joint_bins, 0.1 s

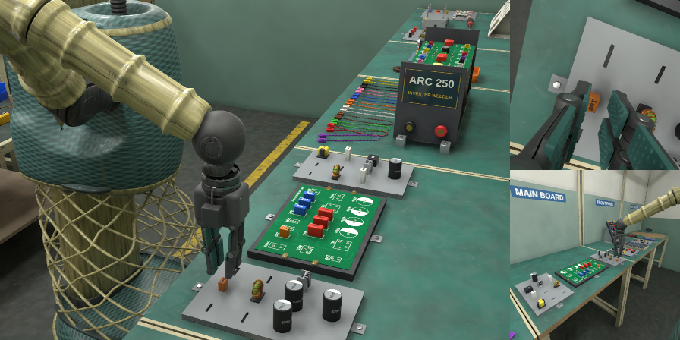R joints 155 43 6 105 -50 -58 96, 680 -481 57, 0 1 -100, 98 18 1, 20. Torso joints 454. Base. Camera 1155 -1192 639, -45 78 -43, 87 50 0

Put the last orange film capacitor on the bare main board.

128 128 127 128 128 129 129 46 128 128 128 128
